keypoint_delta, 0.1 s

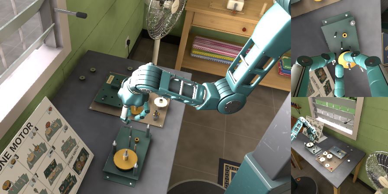R 16 722 637, -1 100 0, 49 1 -87, 21, tips 0 -19 152, 16 9 152, -16 9 152. Base. Camera 892, 6 70 71, 100 -9 0

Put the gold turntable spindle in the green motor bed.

R506511551498501505502501497t500499501i501501501m499501501 B500500500
